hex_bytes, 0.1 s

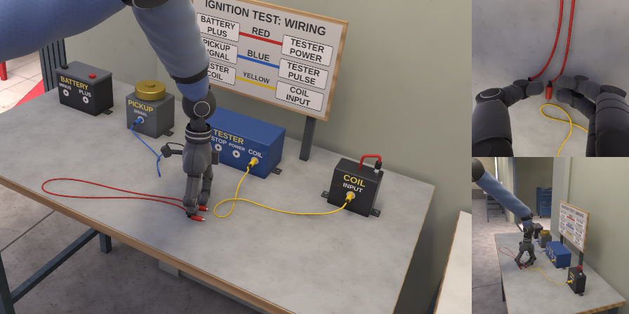R -36 770 944, 1 99 -15, 15 15 98, 20, tips 0 -22 159, 15 20 160, -15 21 160. Base. Camera 778, 4 55 84, 100 -8 0

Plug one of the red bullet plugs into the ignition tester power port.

802804806800800800E6A800800800800800800800800800800800800
